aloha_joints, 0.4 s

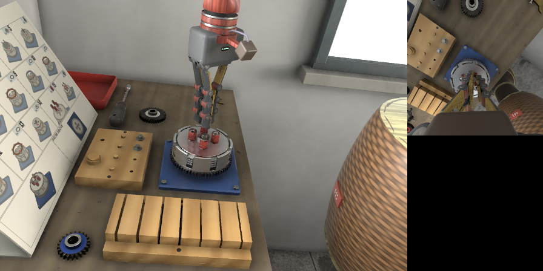R joints 2 9 37 103 0 32 39, 505 -12 935, -1 0 -100, -65 -76 1, 6. Torso joints 266. Base. Camera 432 551 1256, 11 -83 -55, -97 -20 12
[0.028, 0.149, 0.644, 1.799, -0.002, 0.553, 0.680, 0.04, 0.266, 0.000, 0.000, 0.000]

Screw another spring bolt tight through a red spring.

[0.027, 0.148, 0.647, 1.801, 0.008, 0.549, 1.651, 0.00, 0.266, 0.000, 0.000, 0.000]
